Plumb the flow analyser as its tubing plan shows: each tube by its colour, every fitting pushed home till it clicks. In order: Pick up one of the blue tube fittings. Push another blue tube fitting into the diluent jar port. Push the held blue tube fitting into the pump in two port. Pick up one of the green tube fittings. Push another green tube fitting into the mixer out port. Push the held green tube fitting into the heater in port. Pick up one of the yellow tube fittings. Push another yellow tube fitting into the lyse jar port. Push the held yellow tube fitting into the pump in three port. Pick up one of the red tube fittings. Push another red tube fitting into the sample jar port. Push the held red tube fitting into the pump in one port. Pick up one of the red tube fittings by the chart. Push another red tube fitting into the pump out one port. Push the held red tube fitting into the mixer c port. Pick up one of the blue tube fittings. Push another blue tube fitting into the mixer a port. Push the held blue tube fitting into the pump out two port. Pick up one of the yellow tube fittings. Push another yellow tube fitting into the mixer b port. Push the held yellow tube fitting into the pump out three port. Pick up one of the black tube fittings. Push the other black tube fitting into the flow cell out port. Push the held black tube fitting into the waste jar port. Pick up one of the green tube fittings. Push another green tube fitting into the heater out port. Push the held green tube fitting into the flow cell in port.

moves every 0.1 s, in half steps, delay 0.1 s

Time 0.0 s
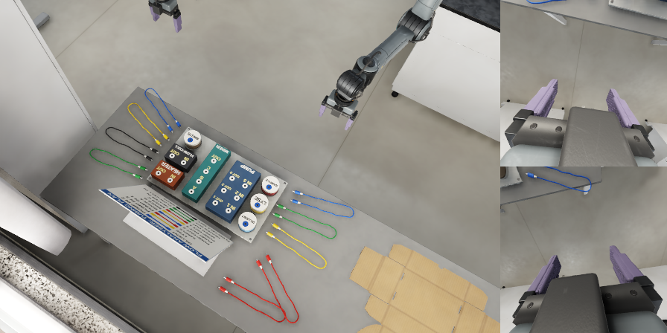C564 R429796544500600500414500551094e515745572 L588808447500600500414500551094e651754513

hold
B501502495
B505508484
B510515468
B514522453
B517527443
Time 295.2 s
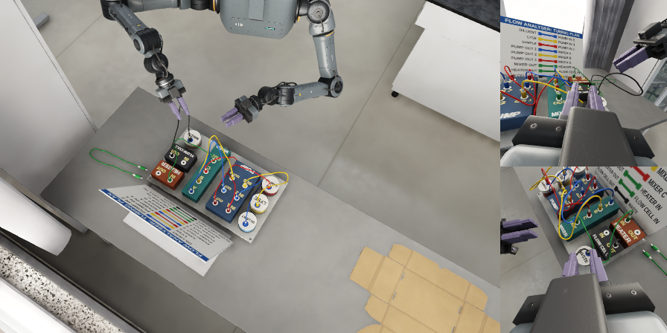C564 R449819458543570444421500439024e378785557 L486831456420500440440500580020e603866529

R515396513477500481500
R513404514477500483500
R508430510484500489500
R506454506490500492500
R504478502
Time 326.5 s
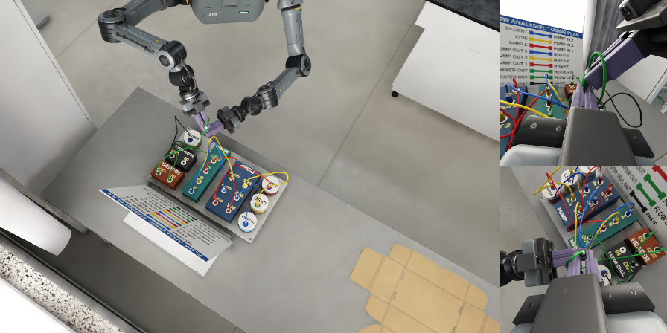C564 R470825445535582454420500440012e386776519 L470831443421500439439500579017e566852545

hold
R500496500 L504500504
R500490498 L512500510
R492490492 L527500519
R477496483 L539500529
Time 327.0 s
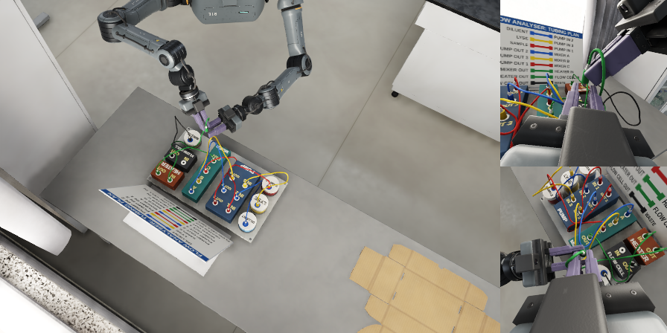C564 R469823444535582454420500440012e386776519 L473831445421500439439500579020e569853546

R461508470e488500506 L541502528
R446522456 L529500523
R436532450 L517500513
R434540451
R440548454 L500500500
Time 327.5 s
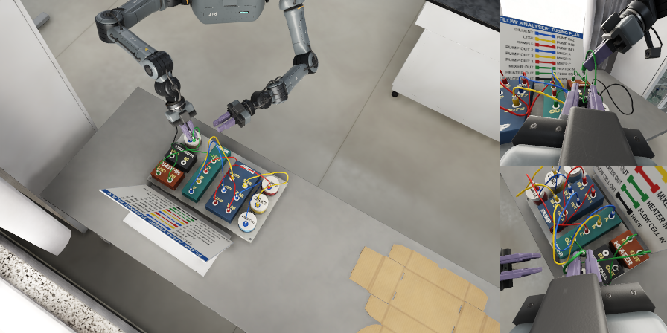C564 R455830433535582454420501439012e383779520 L480831450421500439439500579020e575856551

R452554462
R469558473
R481558485
R490548492
R496532498e500508498
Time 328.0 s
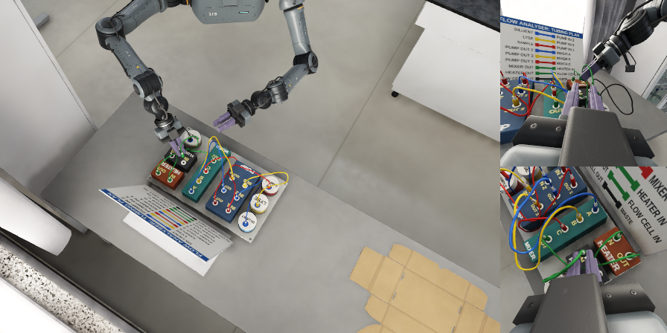C564 R447845426535582454420500439012e381787520 L479831450421500439439500579020e575856551

R498518500
R500506500
hold
hold
R500510500
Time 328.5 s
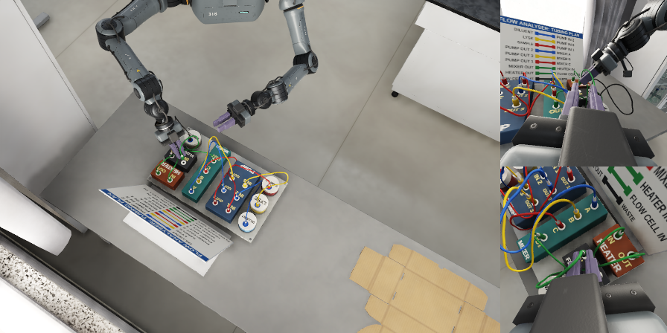C564 R447847426535582454420500440012e381787520 L479831450421500439439500579020e575855551

R500522500
R500528500500500502500
R500526500
R500522500
R500516500
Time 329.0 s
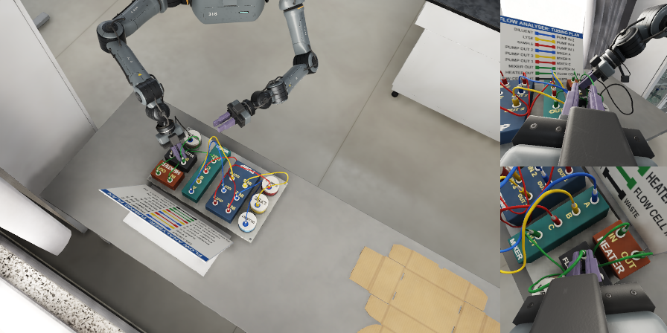C564 R447854426534582454420500439012e381790519 L479831450421500439439500579020e575855551

R498514502
R496518504
R494522504
R494526506
R492530508
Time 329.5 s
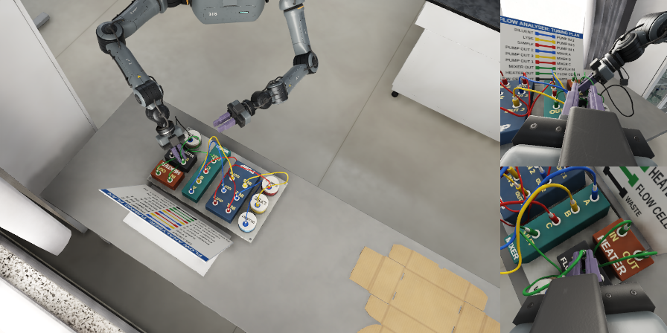C564 R446855426536581453421500439012e380792520 L480831450421500439439501579020e575855551

R492532508
R492532508
hold
hold
R496512504504500502500
R500502500502500500512
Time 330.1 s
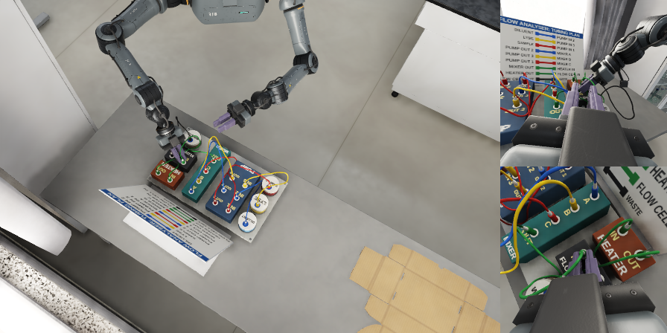C564 R446856426536581453421500439012e379792520 L480831450421500439439501579020e575856551

R500500500500500500500
hold
hold
R498500500 L502498500500500500520
R494490506 L506494506
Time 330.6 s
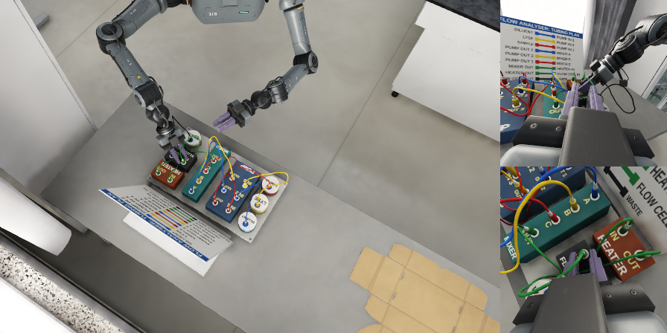C564 R446856426536581453421500439024e380792520 L480831450421500439439500579020e575855551

R490476510 L512486512
R487454517e483474515 L523476517
R483434523500500500517e477464521 L531466523
R487416523 L535460527
R495406522498500498500 L537458529
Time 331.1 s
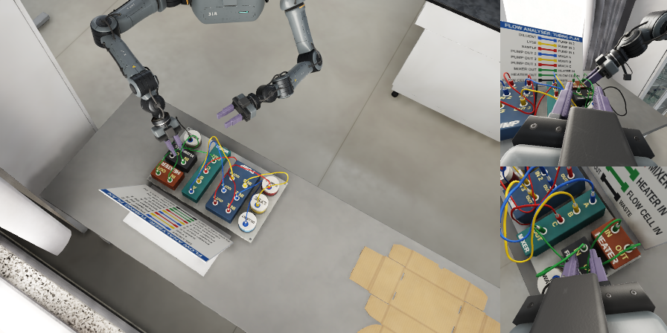C564 R442842431536581453421499439030e375785524 L486824455421500439439500579040e582854554

R505402534494500494500 L537458527
R510406552490500492500 L533462525
R513414570486500489500e450486550 L523470521
R515422581481500487500e442494560 L515482513
R517424587481500485500 L506492506
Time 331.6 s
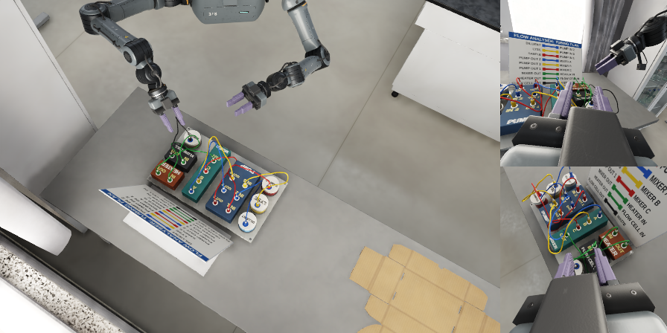C564 R445816447542571443420499439041e363781536 L494815461421500439439500579040e589852556

R519424587481498485500 L502498502
R517424583481498485500
R517432575483500487500
R512448558488500488500
R509466538492498492500
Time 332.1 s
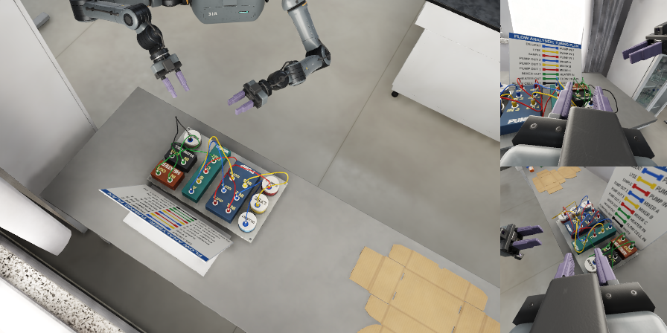C564 R449798468550555433420499440041e353782549 L495814462420500439439500580040e589851556

R507484518
R502496504
hold
hold
L500500500
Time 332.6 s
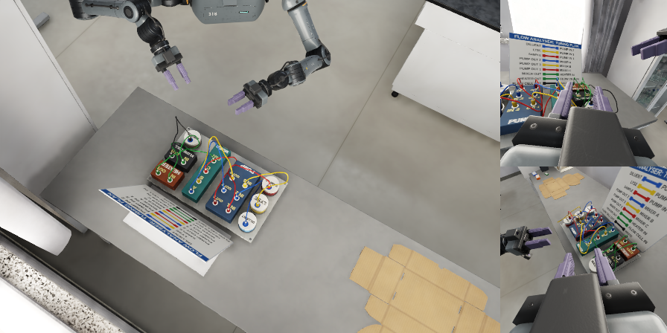C564 R450796471551553433421499439041e353782550 L495814462421500439439500579040e589852556

hold
hold
hold
hold
hold
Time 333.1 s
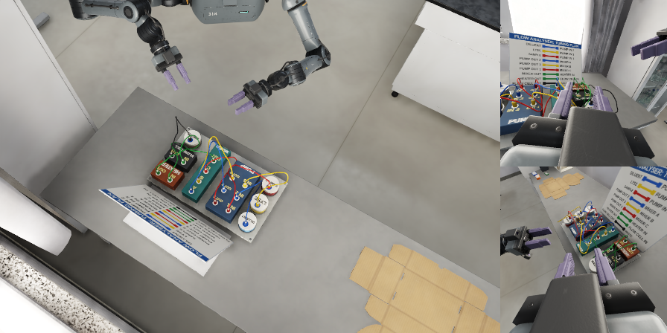C564 R450796471552553433421499439041e353782550 L495814461421500439439500579040e589851556

hold
hold
hold
hold
hold
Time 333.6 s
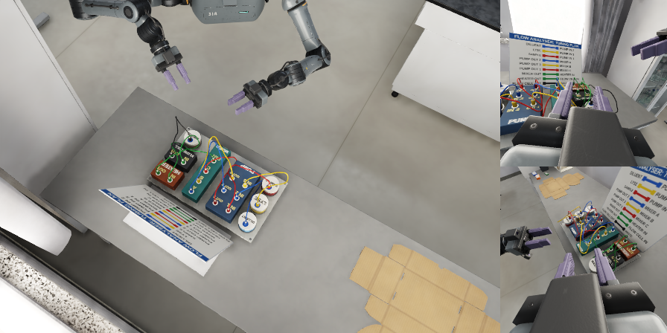C564 R450796471552553433421499439041e353782550 L495814461421500439439500579040e589851556

done
